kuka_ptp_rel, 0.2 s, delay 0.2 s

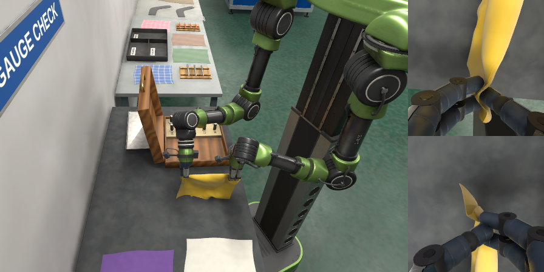R joints -13 2 107 33 -85 128, 481 -70 141, 0 1 -100, -35 -94 0, 0, tips 0 9 140, 12 12 145, -12 11 145. L joints -29 -13 122 41 -98 109, 308 11 140, -1 -1 -100, -35 -94 1, 0, tips 0 12 145, 12 0 146, -12 0 146. Torso joints 781. Base. Camera 813 597 1015, -39 -64 -66, -89 46 7

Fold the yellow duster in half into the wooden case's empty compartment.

R: PTP_REL {A1 -1.51, A2 0.80, A3 -3.04, A4 -0.36, A5 2.67, A6 0.03}
L: PTP_REL {A1 2.75, A2 -0.44, A3 -1.86, A4 0.19, A5 0.00, A6 -3.55}
